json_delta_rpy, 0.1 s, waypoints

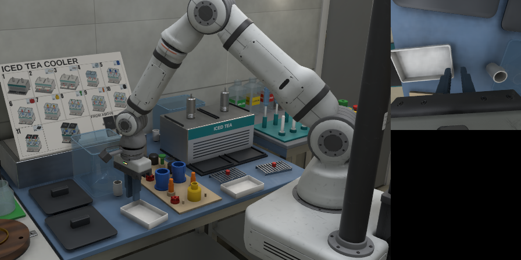R 544 210 39, 1 0 -100, 100 1 1, 18. Camera -405 960 691, 64 -68 -35, -72 -69 2

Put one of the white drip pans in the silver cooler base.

{"arm": {"position": {"x": -4.9, "y": -1.7, "z": 11.8}, "rotation": {"roll": 0.0, "pitch": 0.1, "yaw": 0.0}}}
